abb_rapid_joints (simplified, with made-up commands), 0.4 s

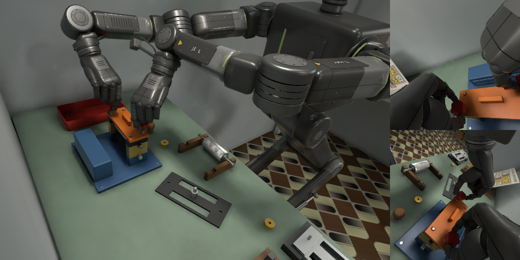R joints 83 12 -48 27 87 -103 -96, 605 -159 150, 0 0 -100, -34 94 0, 15, tips 14 26 124, 15 66 126, 7 45 62, -10 43 56, -22 42 50. L joints 93 -2 -94 74 55 -101 112, 546 -43 149, 1 0 -100, -79 -62 0, 15, tips 15 -26 125, 15 -68 125, 6 -45 63, -10 -43 56, -22 -42 51. Torso joints 255. Base. Camera 725 467 544, -45 -66 -60, -87 47 14
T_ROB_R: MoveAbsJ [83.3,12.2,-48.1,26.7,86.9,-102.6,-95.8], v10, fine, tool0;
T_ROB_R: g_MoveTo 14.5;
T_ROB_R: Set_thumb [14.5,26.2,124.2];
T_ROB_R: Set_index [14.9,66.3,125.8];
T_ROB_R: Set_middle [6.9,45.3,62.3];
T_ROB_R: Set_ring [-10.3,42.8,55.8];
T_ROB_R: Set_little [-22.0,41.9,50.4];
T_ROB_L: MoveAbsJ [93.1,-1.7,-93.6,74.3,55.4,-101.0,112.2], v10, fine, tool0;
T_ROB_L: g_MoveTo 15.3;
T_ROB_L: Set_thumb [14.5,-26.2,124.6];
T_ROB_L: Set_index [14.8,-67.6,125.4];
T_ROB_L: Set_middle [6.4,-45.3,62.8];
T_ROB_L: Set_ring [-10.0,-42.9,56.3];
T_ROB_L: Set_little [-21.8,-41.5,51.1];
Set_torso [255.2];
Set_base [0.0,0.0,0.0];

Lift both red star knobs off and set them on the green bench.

T_ROB_R: MoveAbsJ [84.1,12.8,-47.3,27.2,86.8,-101.8,-92.2], v40, fine, tool0;
T_ROB_R: g_MoveTo 0.5;
T_ROB_R: Set_thumb [16.7,42.6,120.3];
T_ROB_R: Set_index [17.7,48.3,120.3];
T_ROB_R: Set_middle [6.9,44.9,62.5];
T_ROB_R: Set_ring [-10.5,43.1,55.7];
T_ROB_R: Set_little [-21.5,41.5,50.7];
T_ROB_L: MoveAbsJ [94.5,2.0,-93.0,78.4,56.1,-100.9,110.3], v60, fine, tool0;
T_ROB_L: g_MoveTo 0.3;
T_ROB_L: Set_thumb [15.4,-33.7,122.6];
T_ROB_L: Set_index [16.3,-60.1,123.4];
T_ROB_L: Set_middle [6.4,-45.4,62.9];
T_ROB_L: Set_ring [-10.2,-42.4,55.8];
T_ROB_L: Set_little [-21.2,-40.7,51.3];
